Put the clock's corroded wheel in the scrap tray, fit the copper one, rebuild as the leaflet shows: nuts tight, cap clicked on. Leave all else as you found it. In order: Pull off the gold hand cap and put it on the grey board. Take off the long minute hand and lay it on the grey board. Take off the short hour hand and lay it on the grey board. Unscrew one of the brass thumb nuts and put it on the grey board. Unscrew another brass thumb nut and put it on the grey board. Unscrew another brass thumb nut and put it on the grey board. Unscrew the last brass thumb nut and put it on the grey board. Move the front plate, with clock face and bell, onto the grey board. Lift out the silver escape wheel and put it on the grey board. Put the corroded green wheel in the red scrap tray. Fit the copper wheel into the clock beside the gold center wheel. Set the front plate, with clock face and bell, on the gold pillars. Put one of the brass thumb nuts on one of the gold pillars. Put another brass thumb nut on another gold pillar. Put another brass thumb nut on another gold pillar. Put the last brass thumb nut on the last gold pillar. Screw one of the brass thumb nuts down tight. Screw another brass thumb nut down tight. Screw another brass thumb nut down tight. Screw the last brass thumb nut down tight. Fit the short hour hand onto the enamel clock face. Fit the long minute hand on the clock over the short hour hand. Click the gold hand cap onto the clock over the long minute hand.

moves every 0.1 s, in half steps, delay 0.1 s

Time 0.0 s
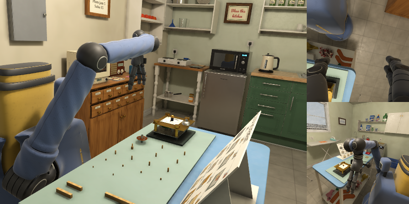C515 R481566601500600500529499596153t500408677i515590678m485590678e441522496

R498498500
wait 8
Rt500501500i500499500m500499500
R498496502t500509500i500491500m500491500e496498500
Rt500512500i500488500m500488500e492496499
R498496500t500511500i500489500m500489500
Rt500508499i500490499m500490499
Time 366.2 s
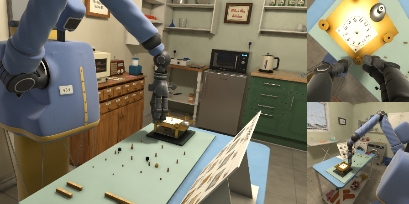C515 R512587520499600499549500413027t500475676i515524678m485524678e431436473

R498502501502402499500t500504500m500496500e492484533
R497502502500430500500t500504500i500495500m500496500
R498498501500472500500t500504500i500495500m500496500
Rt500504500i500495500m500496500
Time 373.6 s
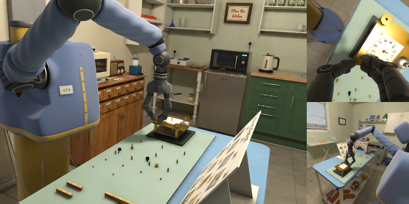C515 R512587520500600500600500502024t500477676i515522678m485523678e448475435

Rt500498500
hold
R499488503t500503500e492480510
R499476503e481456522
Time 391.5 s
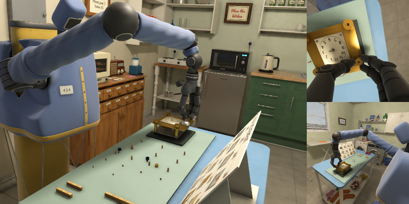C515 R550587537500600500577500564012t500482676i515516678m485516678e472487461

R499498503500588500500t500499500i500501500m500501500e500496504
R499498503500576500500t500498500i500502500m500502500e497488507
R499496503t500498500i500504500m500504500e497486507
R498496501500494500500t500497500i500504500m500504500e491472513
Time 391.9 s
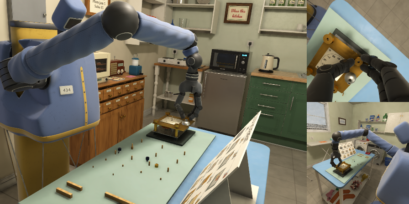C515 R550587538500600500599500512016t500479677i515517678m485518678e472487462

R498494501500452500500t500494500i500507500m500506500e484458520
R498492501500422500500t500496500i500505500
R500494500500408500500e486468516
R500498500500404500500
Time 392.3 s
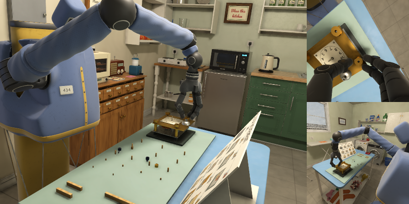C515 R550586537500600500582500558027t500474677i515524678m485524678e469477466

R498498501502402499500e487468517
R498500501503398501500
R500496500500400500500
R501498502500408500500
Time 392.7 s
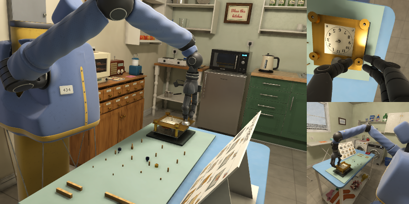C515 R550586537500600500521500598028t500474677i515524678m485524678e466470470

R501496502500412500500
R501498502502410499500
R501498502502402499500
R499500503500398500500
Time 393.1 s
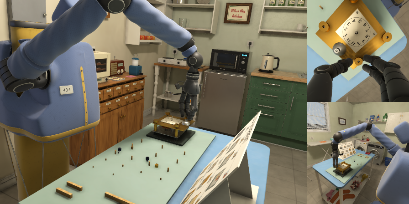C515 R551586537500600500453500588028t500474677i515524678m485524678e463465475

R500498504500396500500e486466537
R500498504500394500500
R499496503502394499500e482466539
R498498504503394501500
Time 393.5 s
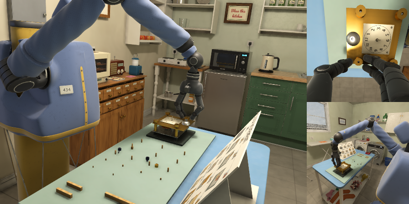C515 R551586538500600500404500529028t500474677i515524678m485524678e459457484

R498496501502390499500
R498498501502392499500e483470544
R497498502500392500500
R498498504500398500500
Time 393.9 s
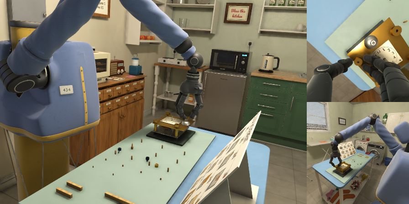C515 R551586538500600500409500459028t500474677i515524678m485524678e456451491

R498498504502408499500
R498498501503416501500e496494512
R497496499502416499500e499500503
R498498501502418499500e504508488
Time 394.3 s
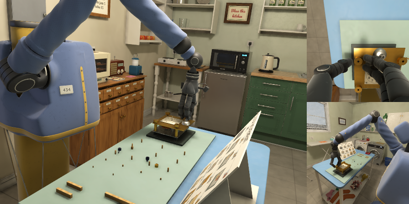C515 R550586538500600500464500407028t500474677i515524678m485524678e453447500

R498496501500418500500e505506492
R498498501500416500500e504504495
R497498502500416500500e502502499
R497500502500418500500e503502501
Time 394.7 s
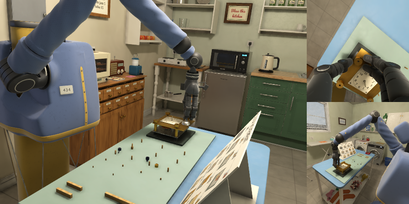C515 R550586538500600500526500403028t500474677i515524678m485524678e453447499

R498498501500418500500e503504498
R497500499501416502500t500506500i500495500m500494500e503502501
R497502499501416502500e505506497
R498502501500416500500t500506500m500494500e504504500
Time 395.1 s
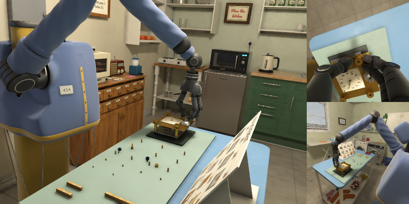C515 R550587538500600500578500437020t500478677i515521678m485520679e453447499

R498502501500438500500t500506500i500495500m500494500
R498498501500472500500t500501499i500495500m500494499
Rt500500499m500494499e505506492
Rt500504499i500499500m500498499
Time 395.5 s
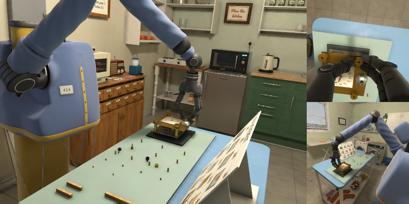C515 R550587538500600500592500461015t500480677i515518678m485516679e453446500

Rt500508498i500498498m500496498
Rt500511497i500496498m500495498
R498498501500528500500i500495498m500494498
R501498502500574500500i500494498
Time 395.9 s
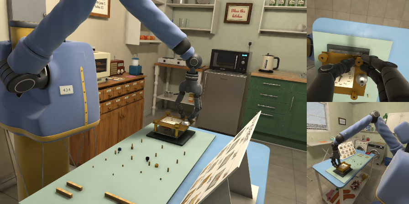C515 R550587538500600500589500454013t500482677i515518678m485516678e453447498

R501498502499602498500t500508497
R501498502497610499500
R501498502498610501500
R503498501500610500500
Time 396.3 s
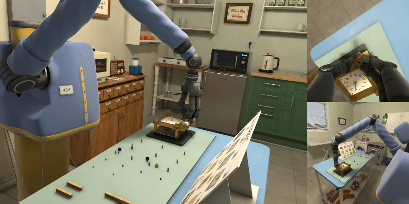C515 R550587538500600500539500408013t500482677i515517678m485516678e456452490

R500498500499610498500
R500498500497608499500
R500498500498606501500
R500498500498604501500
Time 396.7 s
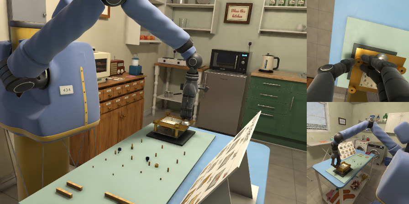C515 R550587538500600500460501408012t500481677i515517678m485515678e461460480

R499498498498604501500e520536476
R499498498497604499500
R499496498497604499500
R499498498498604501500
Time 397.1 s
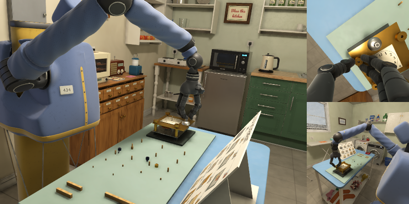C515 R551587538500600500404501473012t500481677i515516677m485515678e466470471

R499498498498604501500
R497496499498602501500
R497498499498600501500e515534483
R497498499498598501500
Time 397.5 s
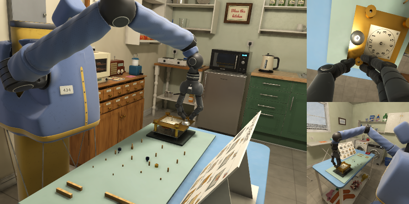C515 R551587537500600500408500540012t500481677i515516677m485515678e469477467

R496496500497600499500
R496498500499600498500
R497498502500598500500e513532487
R497498502500596500500
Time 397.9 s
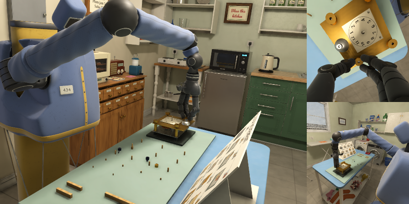C515 R551587537500600500460500592012t500482677i515516677m485516678e471484463

R497496502498592501500
R497498502500588500500e503506501
R498498504500588500500e498492504
R498496504500588500500
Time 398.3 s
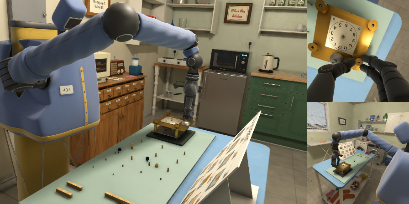C515 R550587537500600500527500596012t500482677i515517677m485516679e473488461

R498498504500588500500e506514498
R498498504500588500500e499496506
R498498504500588500500t500506498i500498499m500495498
R499498503500588500500t500502500i500499500m500499500e507514496
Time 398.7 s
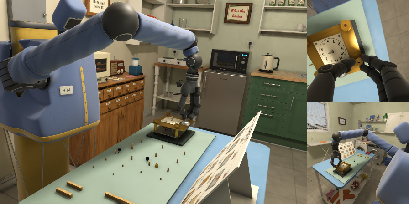C515 R550587537500600500581500559012t500482677i515516677m485516679e472488461

R499498503500588500500t500499500i500501500m500501500e500496504
R500498504500562500500t500498500i500502500m500503500e495480510
R499496503500520500500t500497499i500504500m500504500e493478511
R499496503500474500500t500496499i500505500m500506499e487464517
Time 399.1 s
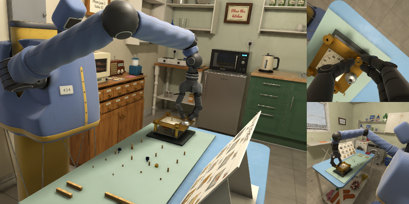C515 R550587538500600500599500511016t500480677i515518677m485518679e472486462

R498494501500438500500t500494499i500505500m500506499
R498492501500416500500t500496500e485464517
R500496500500408500500e486468516
R500498500502404499500i500502500
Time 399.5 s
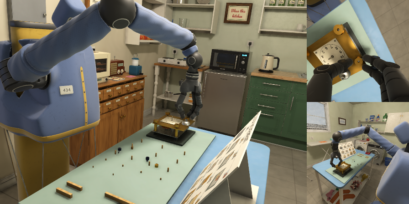C515 R550586537500600500577500563027t500474676i515523677m485524678e468476467

R500500500502400499500e487468520
R500498500500396500500
R499496503500402500500
R501496502500412500500e495486510
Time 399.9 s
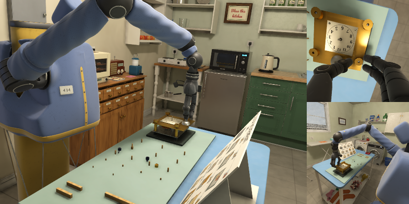C515 R550586537500600500522500598028t500474677i515524677m485524678e466470471

R500498500501414502500
R501498502503408501500e489474524
R500498504502398499500
R498498504502396499500
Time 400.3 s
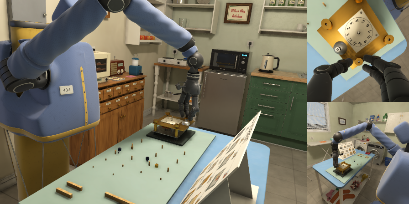C515 R551586537500600500446500584028t500474677i515524677m485524678e462463477

R499498503500398500500e485468536
R501498502500396500500
R499498503502392499500e483466544
R499498503502392499500
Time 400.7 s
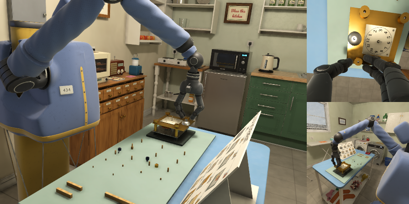C515 R551587538499600500402499521028t500474677i515524677m485524678e459455486

R498496501502390499500
R498498504502390499500
R498498504502394499500e485474547
R497498502500402500500
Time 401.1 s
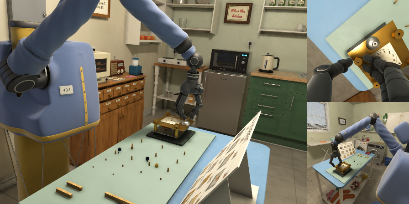C515 R551586538500600500418500442028t500474677i515524677m485524678e454448496

R497496502502412499500e496492519
R498496501503416501500e499500503
R499498498503418501500e503502501
R498498501500418500500e504504495
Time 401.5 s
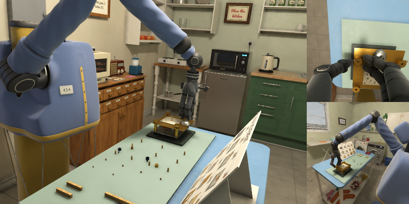C515 R550586538500600500470500405028t500474677i515524677m485524678e453446500

R498498504500416500500e508508486
R497498502500416500500e503506493
R498498501502416499500e501502497
R497498502502418499500e502502499
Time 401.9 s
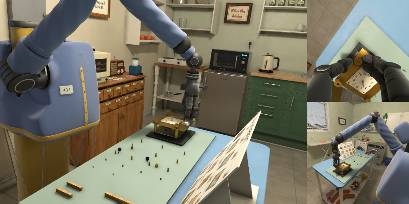C515 R550586538500600500532500405028t500474677i515524677m485524678e453447499

R497500499500418500500t500501500e504502500
R497502499500418500500t500505500i500496500m500496500e507506496
R498502501500416500500e506504501
R498502501500422500500t500505500m500496500e505508497
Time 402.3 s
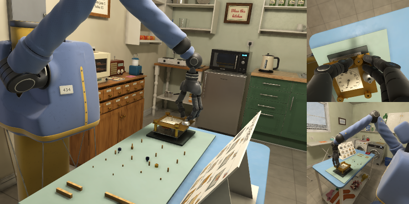C515 R550587538500600500581500442022t500478677i515522678m485522678e453447499

R498500501500452500500t500505500i500496500m500496500
R498500501500482500500t500505500m500496500
Rt500499500i500496501m500496501
Ri500496500m500496500
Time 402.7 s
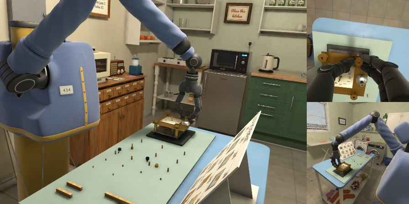C515 R550587538500600500592500461016t500480677i515519678m485518678e453447499

R500498500500508500500t500503499i500500499m500499500
R498498501500546500500t500508498i500499499m500499499
R499498503500588500500t500511497i500497499m500497498
R501498502500608500500i500496499m500496498
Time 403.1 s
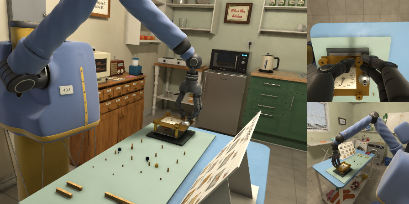C515 R550587538500600500581500441014t500481677i515518678m485517678e454448497

R501498502498610501500i500495498m500496498
R503498501497610499500
R501498502497610499500
R500498500497610499500i500496499
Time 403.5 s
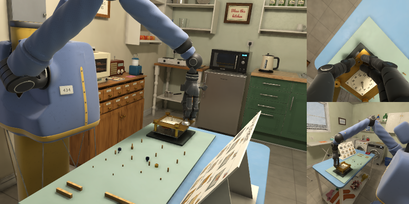C515 R550587538500600500502500400012t500482677i515517677m485516677e459457483

R502498499498608501500
R502498499498604501500
R499498498497604499500
R499498498497606499500
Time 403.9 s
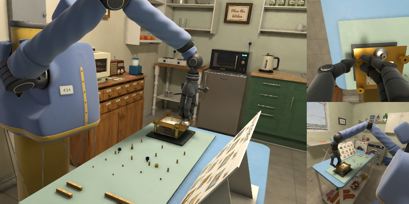C515 R551587538500600500437500422012t500482677i515517677m485516677e463463477

R499498498498606501500
R499498498498602501500
R498498497497602499500e517536478
R496498498497600499500
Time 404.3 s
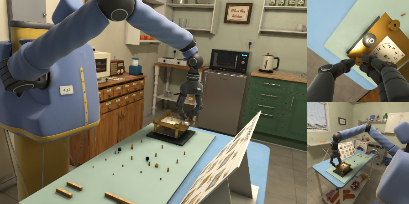C515 R551587538500600500400500498012t500482677i515517677m485516677e467474469

R497498499498600501500
R497498499498600501500
R496498500500602500500e514534484
R496498500500602500500
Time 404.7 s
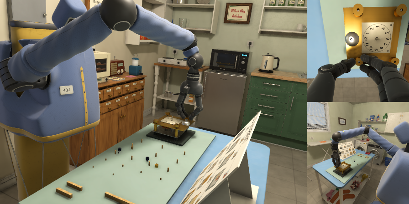C515 R551587537500600500420500560011t500483677i515516677m485516677e470480465

R496498500498600501500
R497498502498600501500
R496498505498596501500t500504498i500499499m500499500
R498500504500592500500e507514496
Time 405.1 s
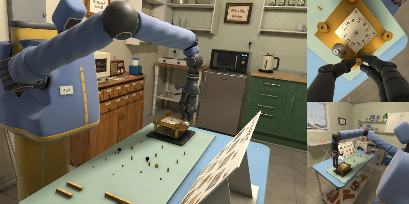C515 R550587537500600500483500599011t500483676i515516677m485516677e472487462

R498500504500588500500e498492504
R498498504499594498500
R498498504500598500500e506512498
R498500504500594500500i500499500e500496504
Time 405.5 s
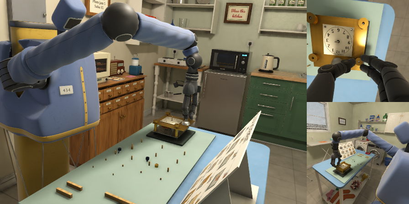C515 R550587537500600500558500582011t500483676i515516677m485517677e473488461

R499500506500590500500t500504499
R499498506500588500500t500502500m500499500e508516497
R501500502500588500500t500499500i500501500m500501500e500496504
R500500504500576500500t500498500i500502500m500502500e498488508
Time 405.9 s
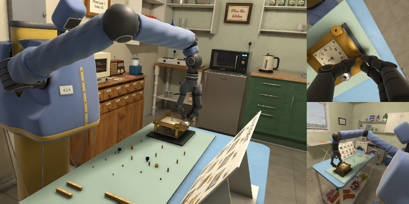C515 R550587537500600500596500528012t500482677i515516677m485517677e472488461

R499498503500538500500t500497500i500504500m500504500e497488507
R501498502500492500500t500496500i500505500m500505500e491474513
R500494500500450500500t500494500i500507501m500505500e486460518
R498492501500424500500t500494500i500504501
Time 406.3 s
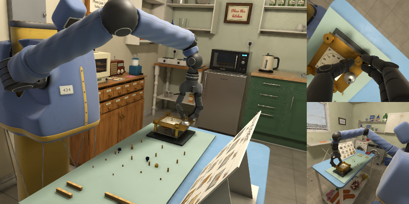C515 R550587537500600500598500521019t500479676i515520677m485521677e471484463

R498494501502410499500t500497500m500502501e486468516
R498498501502404499500i500501501
R498498501500402500500e487468520
R500498500500400500500
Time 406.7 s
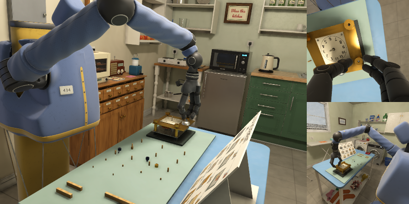C515 R550586537500600500562500578027t500474676i515523678m485524678e468476467

R501498502500402500500
R501498502500408500500
R501496502502414499500
R500498500503410501500
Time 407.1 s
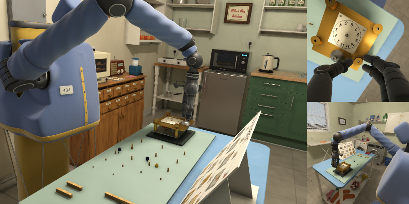C515 R550586537500600500488500599027t500474676i515524678m485524678e464468472

R501498502500402500500
R499498503500398500500e488468534
R499498506500398500500
R499498503502396499500e485466536
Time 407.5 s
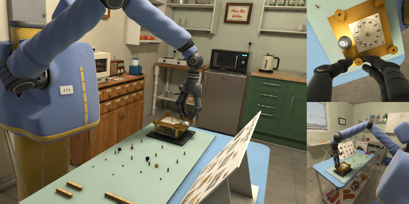C515 R551586537500600500423500564027t500474676i515524678m485524678e461461479

R499498503502394499500
R499496503502392499500
R499498503502390499500e483470544
R498498501500392500500
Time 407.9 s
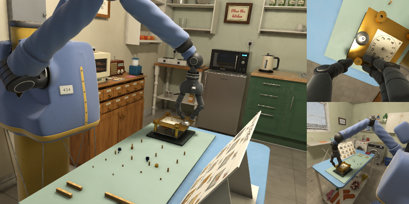C515 R551586538500600500400500498027t500474676i515524678m485524678e458455486

R497498502500392500500
R497496502503398501500
R497498502503410501500
R498498501502416499500e496492519
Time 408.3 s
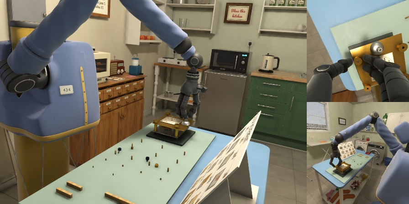C515 R550586538499600500431499428027t500474676i515524678m485524678e454448496

R499498503502416499500e498498508
R498498501502418499500e505506492
R497498502500416500500e505504492
R498496501500416500500e504504495
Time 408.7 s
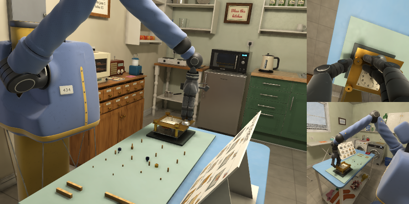C515 R550586538500600500495500400027t500475676i515524678m485524678e453447499

R498496501500418500500e502502499
R497500502500418500500e502502499
R497500502500416500500e503504498
R498500501500416500500t500505500i500495500m500494500e503504501
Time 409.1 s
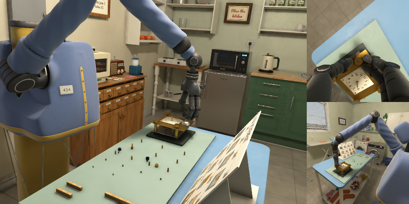C515 R550587538500600500555500416027t500474676i515524678m485524678e453447499

R499502498503418501500e505504497
R497502499501416502500t500505500i500495500m500494500e504504500
R497502499500438500500t500505500i500495500m500494500
R498500501500472500500t500505500i500494500m500494500e503504498
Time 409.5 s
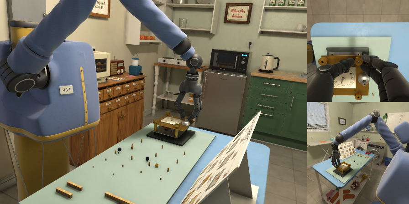C515 R550587538500600500591500459016t500480677i515519678m485517678e453447499

R498498501500494500500t500499500i500500499m500494500
Rt500502499i500498499m500498499
Rt500505498i500496498m500496498
R498498504500530500500t500509497i500494498m500495497
